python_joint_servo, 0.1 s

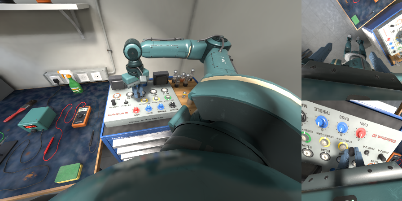R joints 103 72 -98 120 96 -92 -122, 379 -311 127, -1 0 -100, 19 98 0, 17. L joints 162 21 -125 74 -28 110 -137, 360 142 490, 0 0 -100, 0 -100 0, 110. Torso joints 486. Base. Head -49 44. Camera 82 -62 457, 46 -54 -70, -76 -65 0
right.servo_j([1.793, 1.258, -1.708, 2.086, 1.672, -1.607, -2.128])
right.gripper.move(0.017)
left.servo_j([2.833, 0.362, -2.182, 1.295, -0.491, 1.917, -2.391])
left.gripper.move(0.110)
torso.move(0.486)
base.move(0.000, 0.000, 0.000)
head.move(-0.863, 0.775)

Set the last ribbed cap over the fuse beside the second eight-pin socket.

right.servo_j([1.752, 1.157, -1.683, 2.009, 1.659, -1.586, -2.486])
right.gripper.move(0.013)
head.move(-0.860, 0.774)
